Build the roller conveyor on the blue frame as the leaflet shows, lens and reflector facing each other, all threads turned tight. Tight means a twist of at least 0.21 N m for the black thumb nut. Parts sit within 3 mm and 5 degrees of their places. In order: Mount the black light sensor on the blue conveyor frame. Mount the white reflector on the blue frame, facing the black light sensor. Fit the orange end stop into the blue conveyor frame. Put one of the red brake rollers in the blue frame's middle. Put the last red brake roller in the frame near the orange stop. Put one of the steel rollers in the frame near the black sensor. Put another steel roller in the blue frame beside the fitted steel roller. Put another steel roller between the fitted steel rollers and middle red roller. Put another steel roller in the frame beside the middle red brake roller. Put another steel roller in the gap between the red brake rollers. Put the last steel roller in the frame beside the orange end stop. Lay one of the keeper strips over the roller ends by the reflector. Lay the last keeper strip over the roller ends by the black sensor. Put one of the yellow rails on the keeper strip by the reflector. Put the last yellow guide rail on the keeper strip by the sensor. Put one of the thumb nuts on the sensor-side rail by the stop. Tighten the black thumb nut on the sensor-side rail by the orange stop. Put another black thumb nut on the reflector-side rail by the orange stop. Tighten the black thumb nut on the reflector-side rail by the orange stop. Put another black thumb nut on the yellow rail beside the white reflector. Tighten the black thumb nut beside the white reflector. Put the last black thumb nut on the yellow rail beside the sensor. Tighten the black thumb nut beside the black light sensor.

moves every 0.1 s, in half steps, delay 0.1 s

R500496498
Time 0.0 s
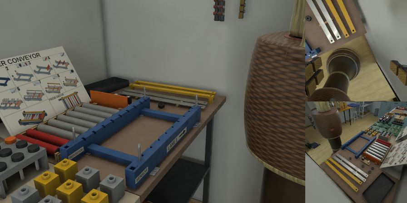C523 R583537556500600500579500561132e600395481

B503501500
B510504500
B519508500
B524510500
R492500499 B523510500
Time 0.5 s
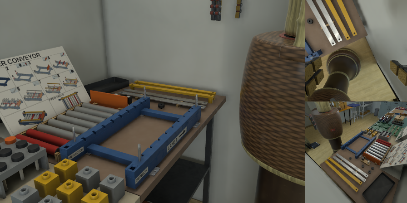C523 R578537559500600500579500561132e595395484

B516507500
B508503500
hold
hold
hold
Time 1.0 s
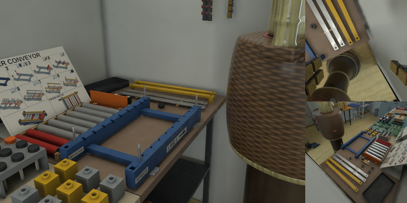C523 R573536561500600501579500561132e589395486

hold
hold
hold
hold
hold
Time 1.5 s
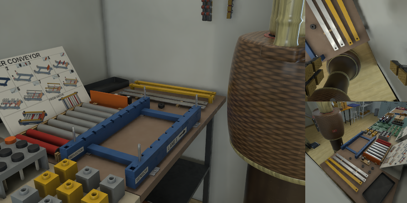C523 R572537562500600500579500561132e589395487

hold
R487488494500504500460
R467482493500510500460
R441484488500514500460
R422492481500518500500
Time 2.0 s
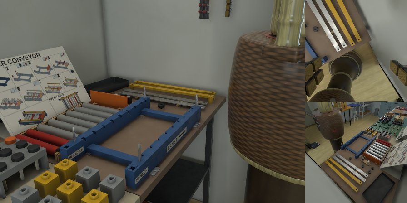C523 R565535561500600500583500556132e586395486

R406498477500522500500
R396502476500524502460
R394506478500524502460
R394510478500526502460
R394514478500526502460
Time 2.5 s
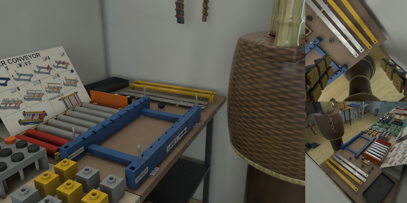C523 R537536555501600500594499535093e574397486

R396520478500524502460
R398524478502524502460
R400530478501526504465
R402538479499526504500
R406544481500526502500
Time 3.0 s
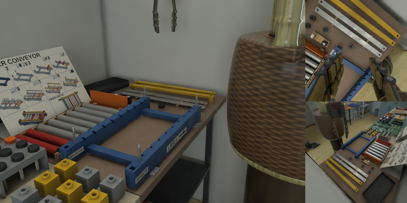C523 R508545550501600500599499511047e558405489

R409552484500526502500
R413560484501526504500
R422570483501526504500
R431576485500524502500
R441584488500524502500
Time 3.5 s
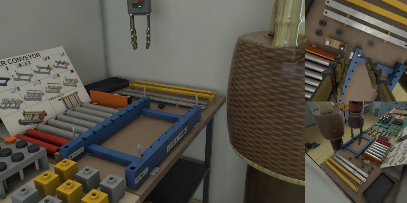C523 R484563545501600500599499487040e540420493

R447592491502526502500
R459598492501526504500
R469602494501526504500
R478602497502526502500
R486600498502524502500
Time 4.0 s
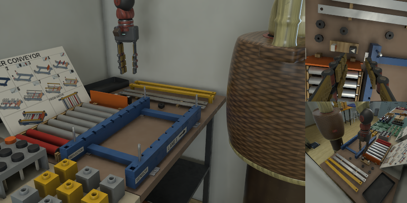C523 R472590543501600500593499463040e526441498

R494586499502520502500
R500568500502516502500
R502544500502510502500
R504524501
R504508501500502502500
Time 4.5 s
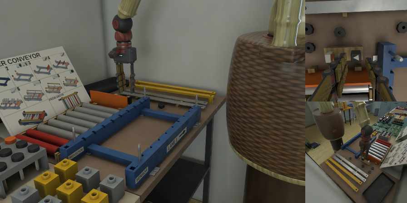C523 R471607543501600501587500451040e522454501

R504500501
hold
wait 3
R504494499
hold
R504494499
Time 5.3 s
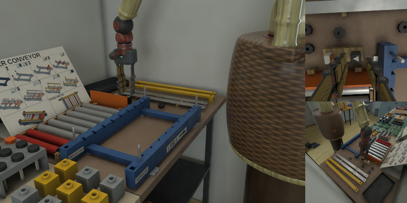C523 R471607543500600500587500451040e522454501

hold
hold
R502508502
R502522502
R502534502
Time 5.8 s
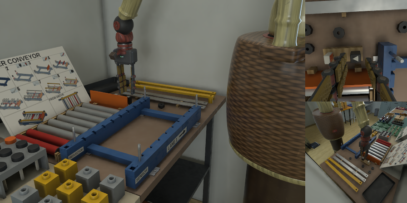C523 R471609543500600500587500451040e521457502

R502534500
R504526499
R504514499
R504504499
R504500499
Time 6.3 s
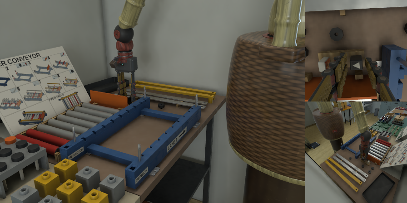C523 R471616544500600500587500451040e520462503

hold
R502496500500500502460
hold
hold
hold
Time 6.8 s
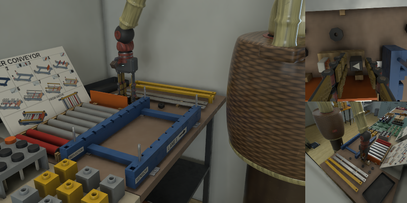C523 R471617544499600500587501451040e520462503

hold
hold
hold
hold
hold
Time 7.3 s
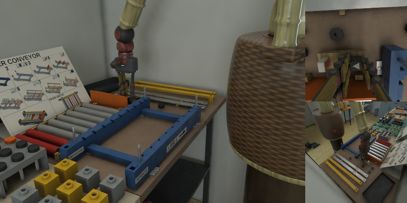C523 R471617544499600500587501451025e520462503

hold
hold
hold
R502474498
R502450498
